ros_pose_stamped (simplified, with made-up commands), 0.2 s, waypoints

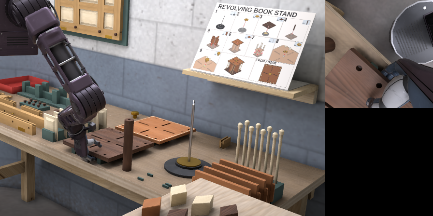R 340 -45 36, 86 34 -38, -35 -13 -93, 30, tips 13 18 104, 18 61 105, 3 60 105, -10 61 102, -23 63 91. Base. Camera -316 -1619 696, 49 83 -27, 87 -49 6
pose: {position: {x: 0.3399, y: -0.0448, z: 0.0359}, orientation: {x: -0.684, y: 0.469, z: -0.315, w: 0.461}}
gripper: {position: 0.0295}
thumb: {thumb_x: 0.0128, thumb_y: 0.0180, thumb_z: 0.1043}
index: {index_x: 0.0176, index_y: 0.0605, index_z: 0.1053}
middle: {middle_x: 0.0032, middle_y: 0.0598, middle_z: 0.1052}
ring: {ring_x: -0.0104, ring_y: 0.0613, ring_z: 0.1023}
little: {little_x: -0.0234, little_y: 0.0633, little_z: 0.0913}
base: {forward: 0.0000, left: 0.0000, turn_left: 0.000}

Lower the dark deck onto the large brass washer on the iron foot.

pose: {position: {x: 0.3504, y: -0.0405, z: 0.0350}, orientation: {x: -0.683, y: 0.468, z: -0.316, w: 0.463}}
gripper: {position: 0.0302}
thumb: {thumb_x: 0.0129, thumb_y: 0.0177, thumb_z: 0.1043}
index: {index_x: 0.0173, index_y: 0.0606, index_z: 0.1051}
middle: {middle_x: 0.0032, middle_y: 0.0610, middle_z: 0.1051}
ring: {ring_x: -0.0104, ring_y: 0.0612, ring_z: 0.1023}
little: {little_x: -0.0234, little_y: 0.0631, little_z: 0.0913}
